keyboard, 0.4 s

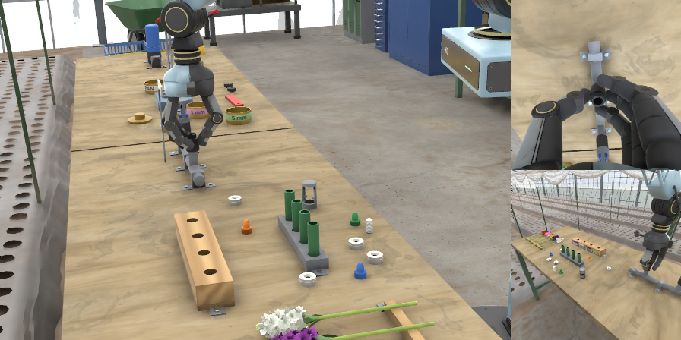R -167 504 1707, 0 100 0, -100 0 -7, 23, tips 0 -20 174, 30 10 174, 0 26 179, -30 10 174. Camera 604, -2 33 95, 100 5 0

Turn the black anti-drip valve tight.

> s2 e43 x15 middle 0 -3 -1 ring 0 -1 0
